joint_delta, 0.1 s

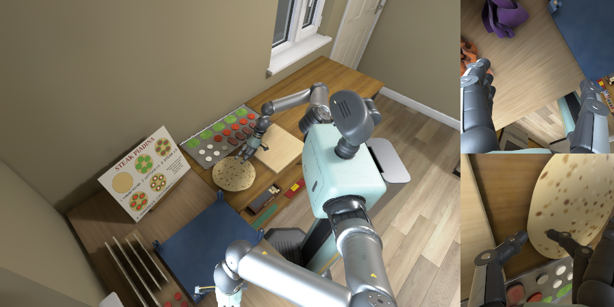R joints 114 117 -137 126 -55 -8 49, 317 -402 48, 31 30 -90, 63 64 43, 28, tips 0 -24 145, 23 100 131, 0 22 147, -23 100 131. L joints -24 130 24 117 -66 29 -129, 450 368 295, 0 0 -100, 0 -100 0, 126, tips 0 76 145, 23 -74 147, 0 -74 147, -23 -74 147. Torso joints 803. Base. Camera 457 542 1216, -2 -64 -77, -100 3 1

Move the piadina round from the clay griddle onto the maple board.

R451412522441533576442501t500500500i500503498m500499500r500503498 L501500500500500500500500 B500500500
